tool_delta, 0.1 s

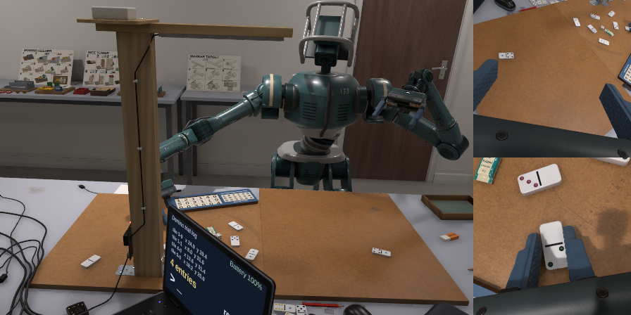R -191 625 1062, 47 77 -43, -68 0 -73, 24. L 514 312 1195, -59 55 -59, -73 -4 68, 110. Base. Camera 646, 1 36 93, 100 -3 0

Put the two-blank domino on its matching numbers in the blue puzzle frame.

R503500496500500500497 B500500500
